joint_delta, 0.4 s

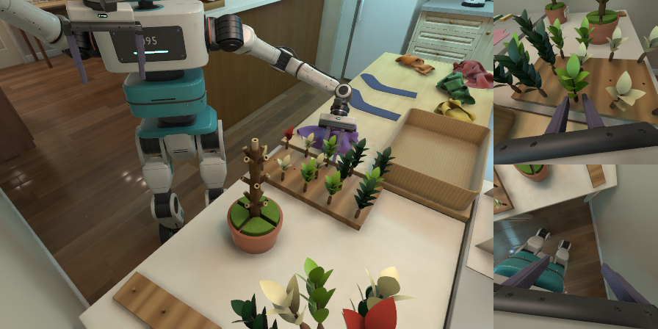R joints 129 20 -88 106 -45 104 -112, 285 -75 428, -9 -17 -98, 36 -92 12, 128. L joints 130 139 -129 84 109 -67 -84, 257 579 56, 64 -33 -69, -46 -89 0, 32. Torso joints 374. Base. Camera 999 203 694, -76 7 -65, 11 99 -2

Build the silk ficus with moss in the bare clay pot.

L506501486506490517510500 B500500500
